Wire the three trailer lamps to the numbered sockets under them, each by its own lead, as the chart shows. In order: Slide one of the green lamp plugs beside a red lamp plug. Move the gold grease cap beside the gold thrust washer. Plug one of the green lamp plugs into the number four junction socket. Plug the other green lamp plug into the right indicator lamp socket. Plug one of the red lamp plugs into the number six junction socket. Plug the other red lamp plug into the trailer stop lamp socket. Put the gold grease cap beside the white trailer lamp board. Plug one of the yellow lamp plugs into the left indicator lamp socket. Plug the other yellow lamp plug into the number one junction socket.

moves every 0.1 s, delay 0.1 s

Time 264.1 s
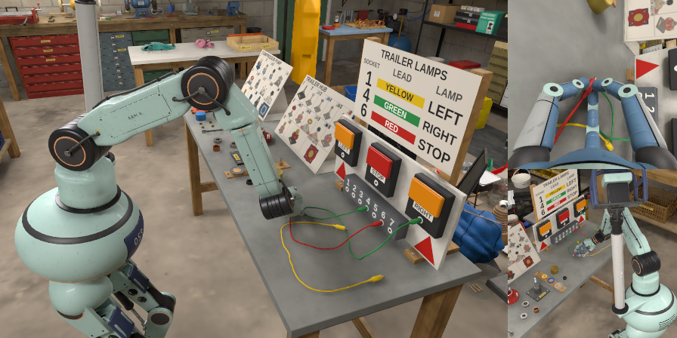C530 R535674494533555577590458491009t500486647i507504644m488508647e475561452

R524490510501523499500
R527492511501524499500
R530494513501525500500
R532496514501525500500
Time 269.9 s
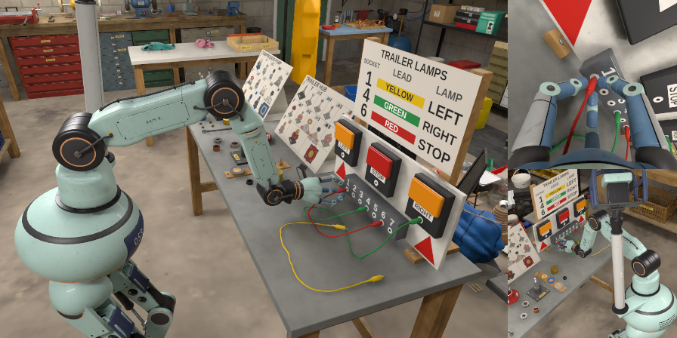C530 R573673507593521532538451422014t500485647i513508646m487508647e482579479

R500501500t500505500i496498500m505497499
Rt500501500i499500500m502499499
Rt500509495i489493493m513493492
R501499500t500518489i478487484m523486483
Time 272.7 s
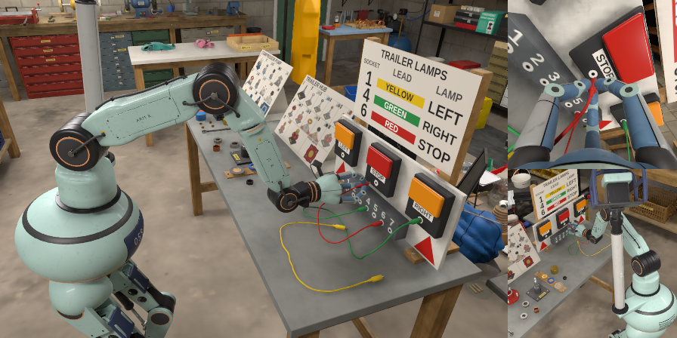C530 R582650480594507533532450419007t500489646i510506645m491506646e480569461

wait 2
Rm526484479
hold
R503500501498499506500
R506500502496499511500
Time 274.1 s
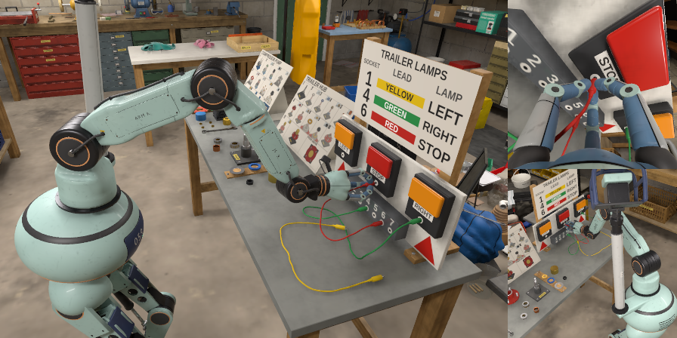C530 R586651482592519533538451422007t500489646i510506645m491506646e479566461

R507499503
R507499503
R508499503
R508499503
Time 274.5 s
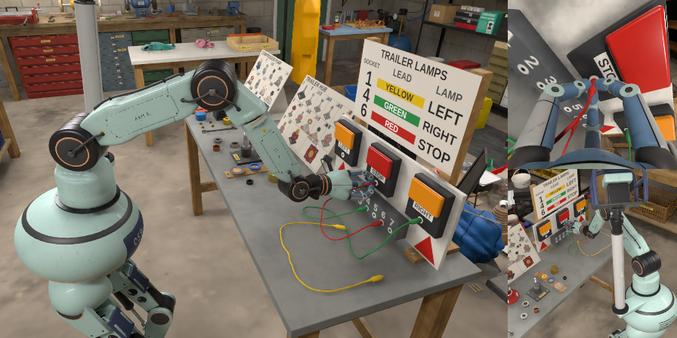C530 R588650482592519533538451422007t500489646i510506645m491506646e479567462

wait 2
R503500501
R500500500
R499500500
R498500499
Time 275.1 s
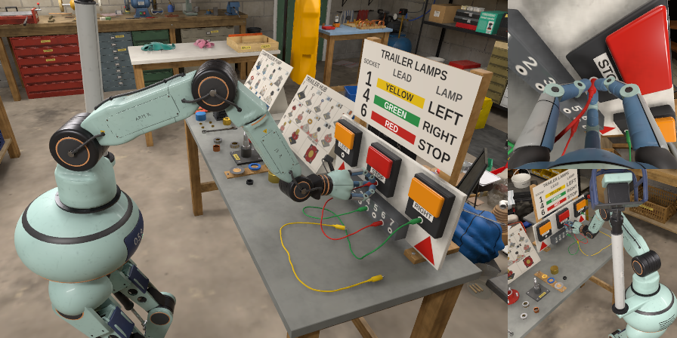C530 R588651482592519533538451422007t500489646i510506645m491506646e479567462

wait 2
Rt500511494i485491491m514491491
R499500500t500499500i499500500m501500500
R498500500t500498500i502501500m498501500
R496500499t500496500i503502500m497502500
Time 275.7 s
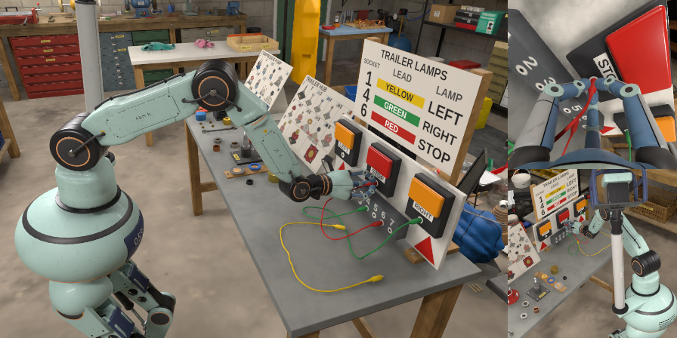C530 R588651482592519533538451421011t500487646i512507646m489507647e479567462

R492499497t500491500i508504500m492504500
R488496496t500491500i509505500m491505500
R484490494i506503500m493503500
R481483493
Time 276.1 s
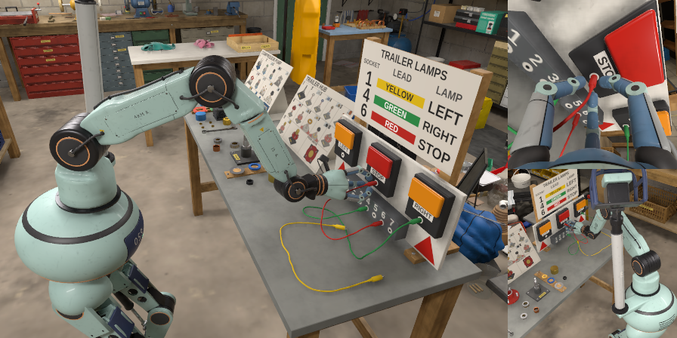C530 R583648480592519533538451422028t500478646i519512646m481511646e477563461

R481477493
R484475495
R490484497
R497495499t500500501
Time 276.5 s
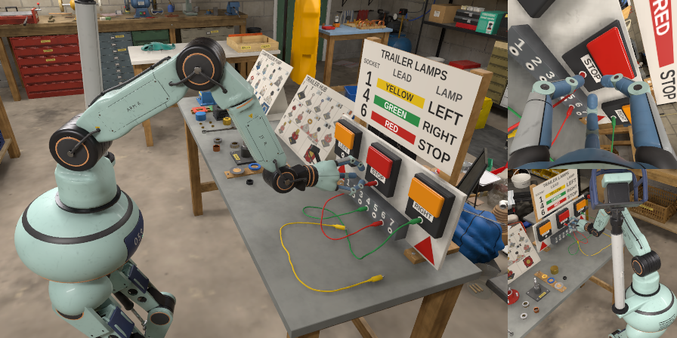C530 R576639478593519533538451421030t500478646i520512646m480511646e471553459

hold
hold
R487498503495500505500t500493500i506503501m494503501
R474496508490500510500t500481500i516509501m484509501
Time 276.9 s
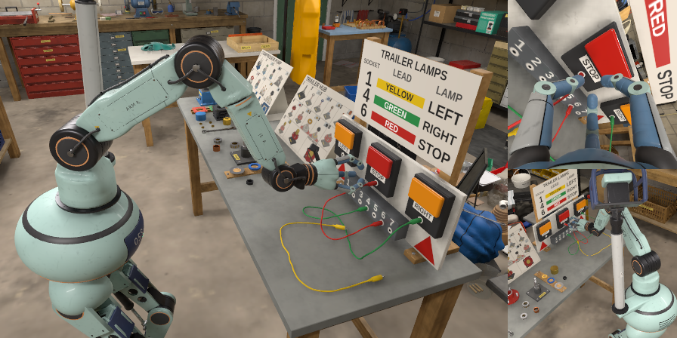C530 R574639478592523533540450423032t500476647i520512646m480512646e470550460

R465498521485497514500t500481499i517510500m483510500
R461504533483494517500t500486500
R462508540483492517500
R465512542483490516500t500498500
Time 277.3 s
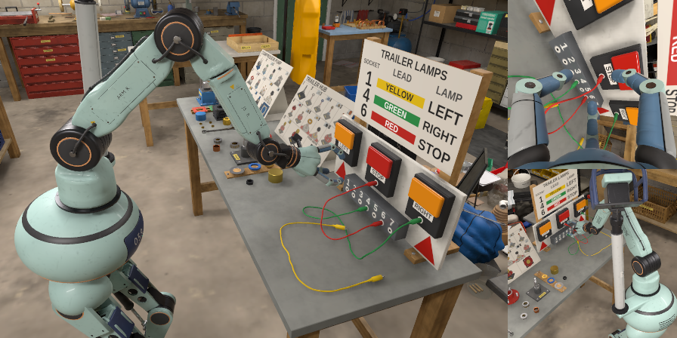C530 R558641491582549530556444439069t500457647i536521646m463521647e458537467

R467514543484489515500i501500500
R468514545485488514500
R470515546487489514500
R472515543488490514500
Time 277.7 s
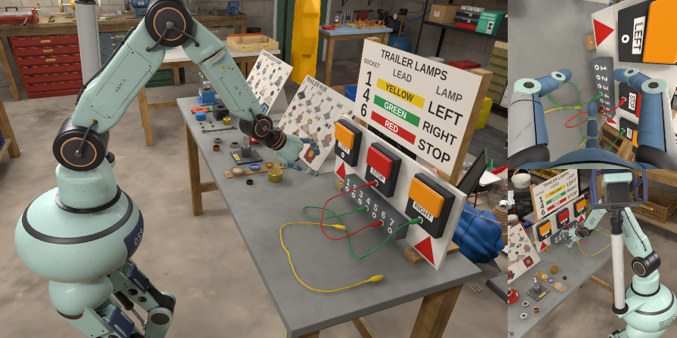C530 R543648510564571529576446463071t500457647i537521646m463522646e452533476

R481511530492493510500
R490507516496497505500
R494505510498498503500
R494504509498498503500
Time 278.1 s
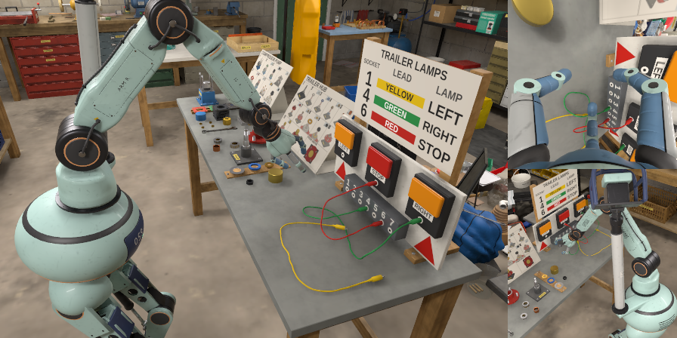C530 R537652519554580526583452473071t500457647i537521646m463522646e452534480

R495503509498499503500
R495503509498499502500
R494504509498498502500
R494504510498498503500
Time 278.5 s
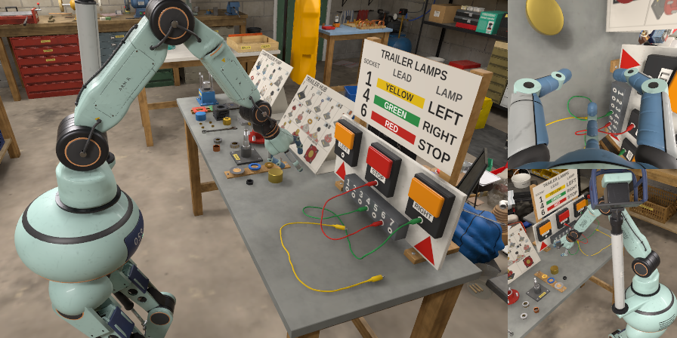C530 R535653523550583525586454477071t500457647i537521646m463522646e452534482

R495504509498499502500
R495504508498499502500
R493505511496498503500
R486512525492495506500
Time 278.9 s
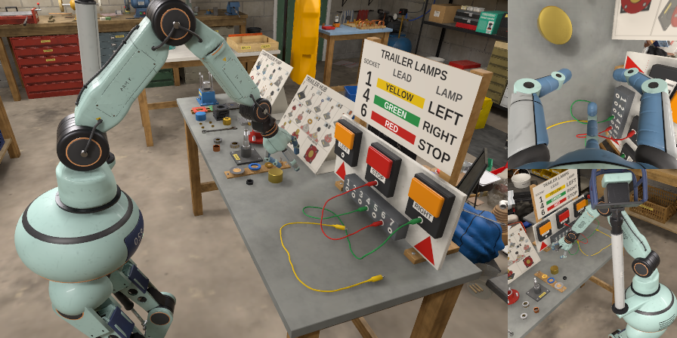C530 R532655527546586523589457481071t500457647i537521646m463522646e452535485

R479520537488493510500
R479522539486491511500
R482521532487491509500
R489517521490493507500
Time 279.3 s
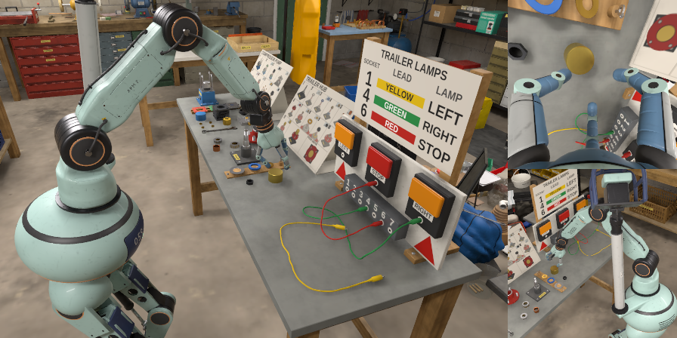C530 R523664541531594510595469500071t500457647i537521646m463522646e454542497

R494514512492495505500
R497508505496497503500
hold
hold
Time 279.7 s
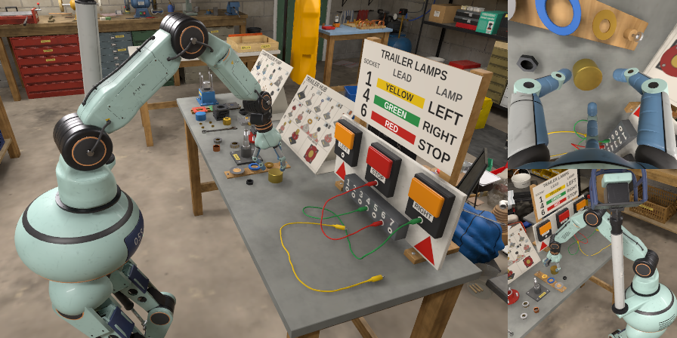C530 R521668544526596505596474507071t500457647i537521646m463522646e456547501

hold
R502505499
R502511498
R502515497
